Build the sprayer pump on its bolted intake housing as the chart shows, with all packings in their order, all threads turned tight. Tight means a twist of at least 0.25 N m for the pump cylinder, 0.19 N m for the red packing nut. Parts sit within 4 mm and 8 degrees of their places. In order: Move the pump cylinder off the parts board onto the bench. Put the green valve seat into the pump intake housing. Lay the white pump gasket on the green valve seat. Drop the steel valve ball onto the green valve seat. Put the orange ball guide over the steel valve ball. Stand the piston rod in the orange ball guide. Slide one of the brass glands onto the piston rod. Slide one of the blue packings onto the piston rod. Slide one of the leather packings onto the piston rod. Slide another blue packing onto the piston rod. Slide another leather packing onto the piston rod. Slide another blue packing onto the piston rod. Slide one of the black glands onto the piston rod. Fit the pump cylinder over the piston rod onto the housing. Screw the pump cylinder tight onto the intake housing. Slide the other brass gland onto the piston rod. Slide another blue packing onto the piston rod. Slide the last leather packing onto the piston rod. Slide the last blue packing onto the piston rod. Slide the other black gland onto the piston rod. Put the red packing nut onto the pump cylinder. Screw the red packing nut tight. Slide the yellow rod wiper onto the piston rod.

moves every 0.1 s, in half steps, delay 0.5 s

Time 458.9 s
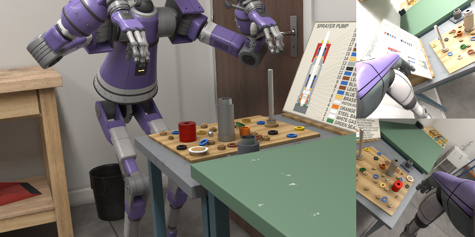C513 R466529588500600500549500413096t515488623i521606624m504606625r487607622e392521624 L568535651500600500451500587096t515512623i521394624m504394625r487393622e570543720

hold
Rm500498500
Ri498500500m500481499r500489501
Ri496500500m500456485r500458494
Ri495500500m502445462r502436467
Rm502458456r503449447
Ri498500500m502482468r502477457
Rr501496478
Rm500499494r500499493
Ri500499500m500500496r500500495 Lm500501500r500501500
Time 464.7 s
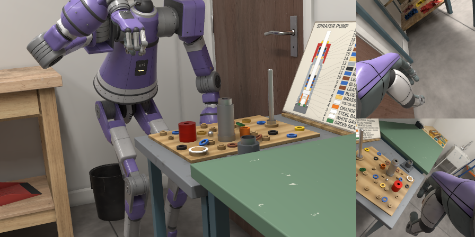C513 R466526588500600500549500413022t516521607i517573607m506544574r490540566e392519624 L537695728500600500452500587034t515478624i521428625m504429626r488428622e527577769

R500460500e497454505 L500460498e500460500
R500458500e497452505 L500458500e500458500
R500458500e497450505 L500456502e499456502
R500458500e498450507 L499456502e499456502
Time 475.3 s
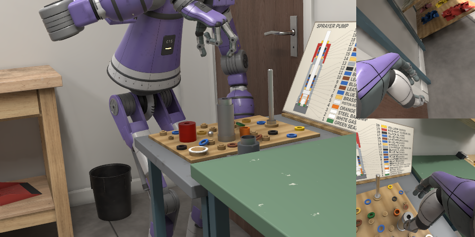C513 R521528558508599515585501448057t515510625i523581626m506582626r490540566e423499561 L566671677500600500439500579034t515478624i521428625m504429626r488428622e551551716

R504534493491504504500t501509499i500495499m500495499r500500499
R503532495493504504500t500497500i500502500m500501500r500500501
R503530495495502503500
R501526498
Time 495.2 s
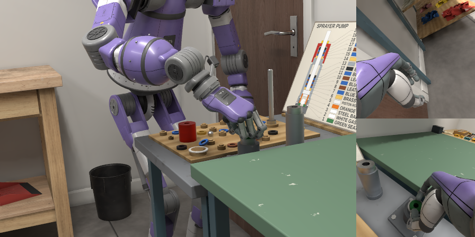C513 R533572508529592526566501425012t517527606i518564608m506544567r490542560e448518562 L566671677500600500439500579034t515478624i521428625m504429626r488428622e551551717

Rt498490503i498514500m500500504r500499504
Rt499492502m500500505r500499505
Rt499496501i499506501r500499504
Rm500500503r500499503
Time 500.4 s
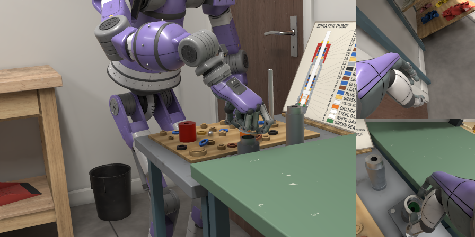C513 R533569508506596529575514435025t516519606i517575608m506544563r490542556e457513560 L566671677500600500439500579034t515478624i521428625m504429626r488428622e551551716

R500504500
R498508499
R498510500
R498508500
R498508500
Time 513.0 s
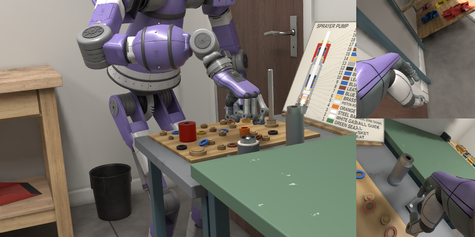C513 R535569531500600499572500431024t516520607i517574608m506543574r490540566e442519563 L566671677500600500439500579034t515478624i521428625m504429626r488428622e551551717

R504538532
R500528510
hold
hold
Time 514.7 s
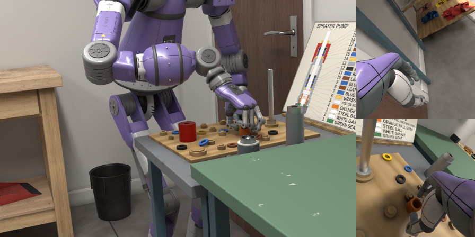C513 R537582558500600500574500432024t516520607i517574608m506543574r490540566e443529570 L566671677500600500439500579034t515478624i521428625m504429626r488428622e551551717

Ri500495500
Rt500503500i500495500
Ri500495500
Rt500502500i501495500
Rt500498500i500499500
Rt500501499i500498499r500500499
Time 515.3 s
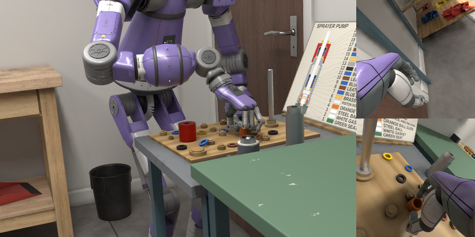C513 R537582558500600500574500432017t517524607i517569608m506543574r490540566e443529570 L566671677500600500439500579034t515478624i521428625m504429626r488428622e551551717

Rt500504498i500496497m500500497r500500497
Rt500506498i501495497
R500494500m500500497r500500497
R500482500t501505498i501493498m500500497r500500497
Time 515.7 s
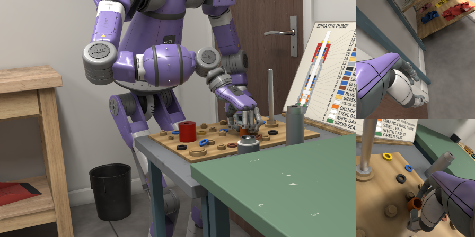C513 R537582558500600500574500432013t517526607i518565608m506543574r490540566e443529570 L566671677500600500439500579034t515478624i521428625m504429626r488428622e551551717

R501470485500500502500m500500497
R498460459m500500497r500500497
R495458431503498503500m500500497r500500497
R493464411505498505500
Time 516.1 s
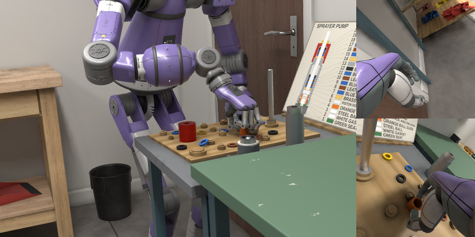C513 R537582558500600500574500432012t517527606i518564607m506543571r490541563e443529570 L566671677500600500439500579034t515478624i521428625m504429626r488428622e551551717

R490468401505498505500m500500497r500501497e506456474
R491470397505498505500
R491470395503498505500
R491472397503498505500t499504498m500501498r500501499
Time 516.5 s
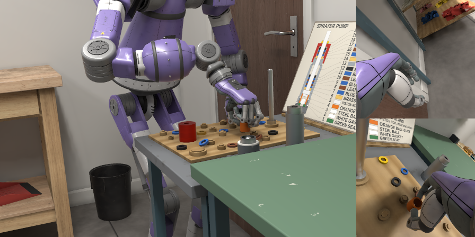C513 R536575550499600501574502433011t518528606i517565608m506543567r490541559e443524566 L566671677500600500439500579034t515478624i521428625m504429626r488428622e551551717

R492472399503498505500
R492476401505498505500
R493492419
R494514452500500502500
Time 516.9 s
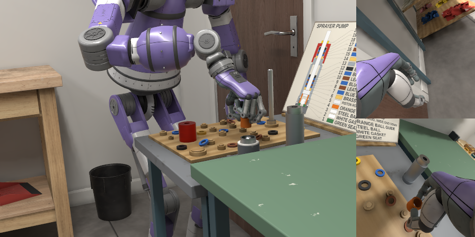C513 R534568529495600505575507434011t518528606i517565608m507543565r490542557e445516562 L566671677500600500439500579034t515478624i521428625m504429626r488428622e551551716

R497524480
hold
R500504500
hold
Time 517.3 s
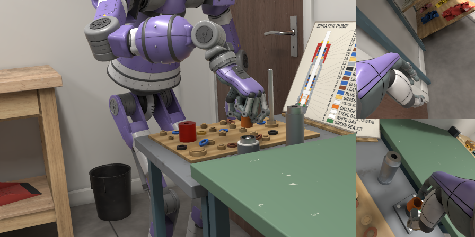C513 R532564510492599508575512435012t518528607i517565608m507544563r490542556e453511559 L566671677500600500439500579034t515478624i521428625m504429626r488428622e551551716

hold
R500504500
R500508502
R500510502
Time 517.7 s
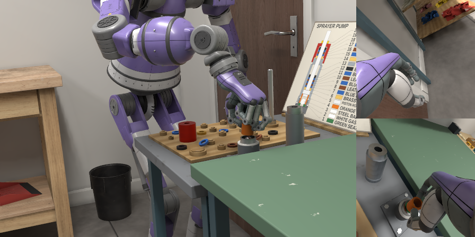C513 R532567507491599508575512435012t518528607i517565608m507544563r490542556e455512559 L566671677500600500439500579034t515478624i521428625m504429626r488428622e551551716

R500508500
R501504498
R503502497
R501502498495500495500
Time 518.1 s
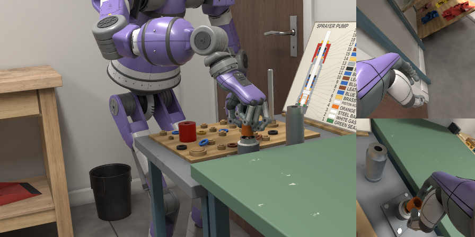C513 R532568508491599508575512435012t518528607i517565608m507544563r490542556e455512559 L566671677500600500439500579034t515478624i521428625m504429626r488428622e551551716

R498504500491500490500
R496506501489500488500
R497510503491500488500
R499510502
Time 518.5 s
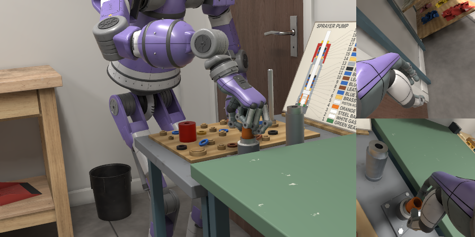C513 R532569507491599507575511435012t517528607i517565608m507544563r490542556e456512559 L566671677500600500439500579034t515478624i521428625m504429626r488428622e551551716

R499510502497500497500
R500506500
R500504500500500500500
R500500500
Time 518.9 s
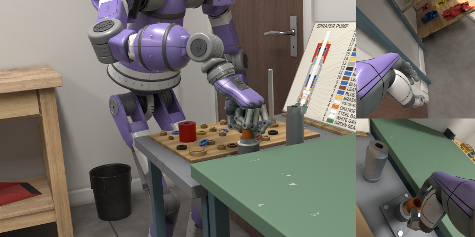C513 R532570507499600501576502435012t517528607i517565608m507544563r490542556e450515561 L566671677500600500439500579034t515478624i521428625m504429626r488428622e551551716

hold
Rt500503499i501494498r500501500
Rt500501499i500498499r500501500
Rt500499500i500501500r500499500
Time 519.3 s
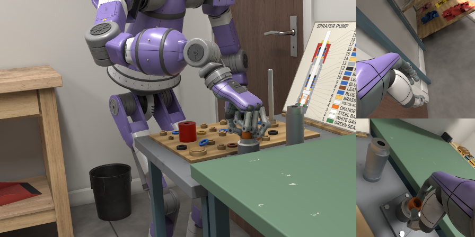C513 R532572507500600500576500435012t517528607i517565608m507544563r490542556e450516561 L566671677500600500439500579034t515478624i521428625m504429626r488428622e551551716

Rt500498500r500499500
Rt500497500i500502500
Rt500497500
Rt499495500i499506499m500500502r500500502
Rt499495500i499507499m500499506r500499505
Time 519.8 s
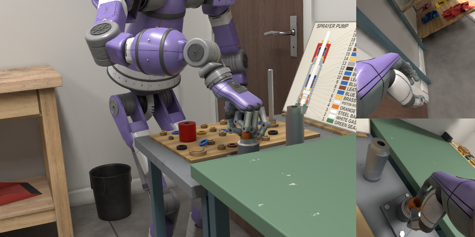C513 R532572507500600500576500435013t517527607i517566608m507544563r490543556e450516561 L566671677500600500439500579034t515478624i521428625m504429626r488428622e551551716

Rm500498507r500499505
Rm500499507r500499506
R500498500m500500505r500499505
R500490500m500501504r500499504
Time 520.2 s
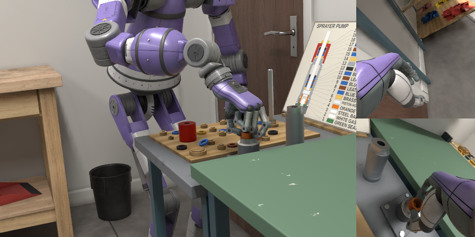C513 R532572507500600500576500435018t517523607i517569608m506544563r490542556e450516561 L566671677500600500439500579034t515478624i521428625m504429626r488428622e551551716

R500480500
R500474500r500500501
R500474500
R500484500
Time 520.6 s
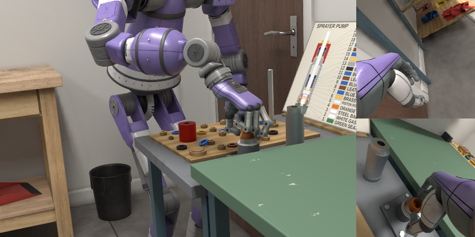C513 R532571507500600500576500435024t517520607i516574607m506543572r490541563e449516561 L566671677500600500439500579034t515478624i521428625m504429626r488428622e551551716

R500494500
hold
hold
R506494517502500500500t501505500i501495500
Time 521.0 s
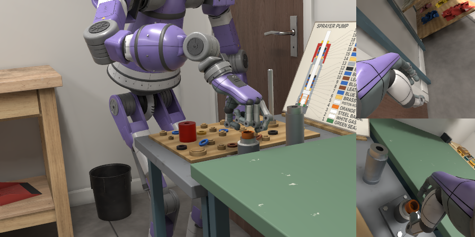C513 R532566507500600500576500435024t517520607i516574607m506544574r490540566e449514560 L566671677500600500439500579034t515478624i521428625m504429626r488428622e551551716

R515486537503500497500e491494498
R523476562505500495500
R528468580507502494500t500501499
R533466593509502494500t500499500
R535464592509500494500t499498500i500499500
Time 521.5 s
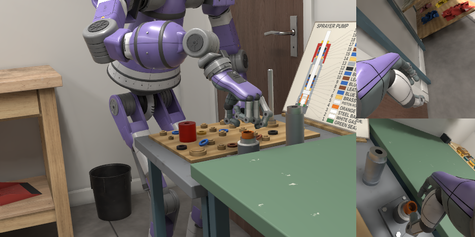C513 R532566509500600500576500435023t517520607i517573607m506544574r490540566e448514560 L566671677500600500439500579034t515478624i521428625m504429626r488428622e551551716

R535464594509500494500t499501499i500496499m500500499r500500499
R533464593509502494500t500501500i500499500m499500500r500500501
R533464593509502494500t500504499i500498499m500500499r500500499
R535464592509500494500t501500501i500502501m500500501r500500501e523504501
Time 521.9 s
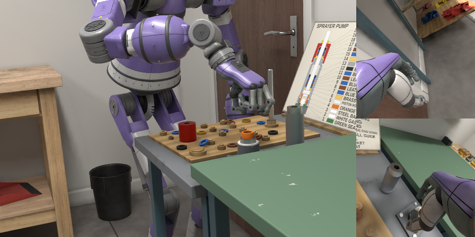C513 R538560524504600504575500434017t517524606i517569607m506544574r490540566e446514560 L566671677500600500439500579034t515478624i521428625m504429626r488428622e551551716

R535464594509500494500e531504501
R535464594509500494500t500499501e535506502
R534464597509500494500
R533466593509502494500
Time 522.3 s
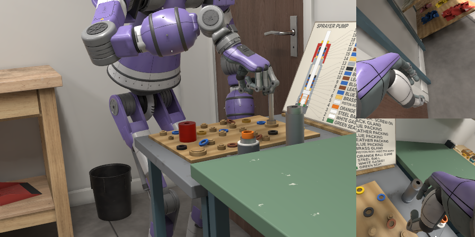C513 R547551546510599511574500433015t517526606i517567607m506544573r490540565e448516561 L566671677500600500439500579034t515478624i521428625m504429626r488428622e551551716

R532474589507502494500
R530486581507500494500
R522508554505500495500
R511524526
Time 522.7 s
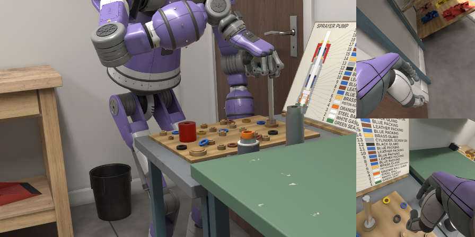C513 R554544564514598516574500433016t517525607i517569608m506544574r490540566e456517562 L566671677500600500439500579034t515478624i521428625m504429626r488428622e551551717

R502524510
R500510502
hold
hold
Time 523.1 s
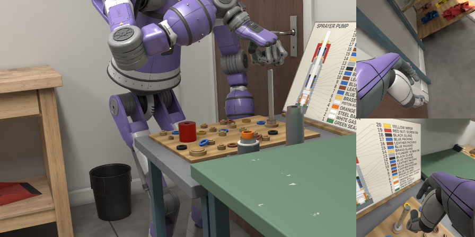C513 R560541580519596520573500432016t517525607i517569608m506544574r490540566e464521564 L566671677500600500439500579034t515478624i521428625m504429626r488428622e551551717

R500508498
R500518498
R500524500
R500522500
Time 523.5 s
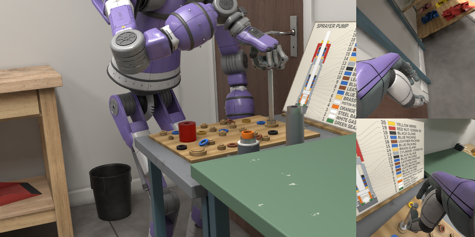C513 R560544581519596520573500432016t517525607i517569608m506544574r490540566e464522565 L566671677500600500439500579034t515478624i521428625m504429626r488428622e551551717

R500512500
hold
hold
Rt500503500i500497500
Rt500505500i500495500
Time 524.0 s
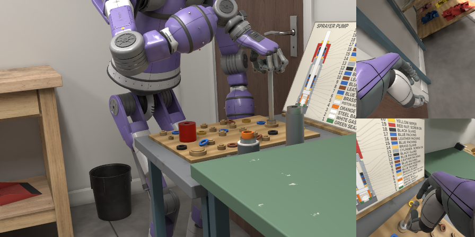C513 R560548581519596520573500432016t517525607i517569608m506544574r490540566e463524566 L566671677500600500439500579034t515478624i521428625m504429626r488428622e551551717

Ri500495500
Ri500495500
Ri501495500
Rt501502500i501495500
Rt501503500i501495500
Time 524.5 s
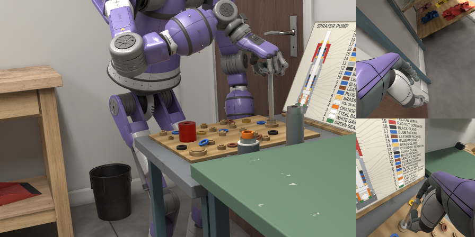C513 R560549581519596520573500432013t517527607i517566608m506544574r490540566e463524567 L566671677500600500439500579034t515478624i521428625m504429626r488428622e551551717

Rt500503500i500495500
Rt500504500i500497500
Rt500501498i500498498
R500502500t500505496i501494496m500500497r500500497
